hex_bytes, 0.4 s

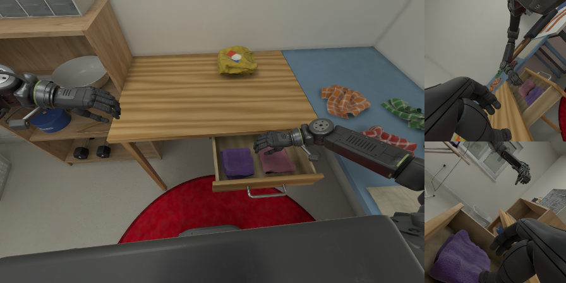R 189 548 304, -43 90 1, -90 -43 3, 33, tips 13 16 105, 17 62 105, 3 62 105, -10 62 102, -23 64 92. L -283 349 302, 42 90 13, -90 43 -4, 31, tips 13 -18 104, 18 -61 105, 3 -61 105, -11 -61 102, -23 -63 91. Base. Head -6 57. Camera 1331, 0 84 54, 100 0 0

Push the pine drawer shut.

81A80B7C08077B589F9698008008008008008008008008008008008008008008008008008008008008009F6800800800800800800800800800800800800800800800800800800800800
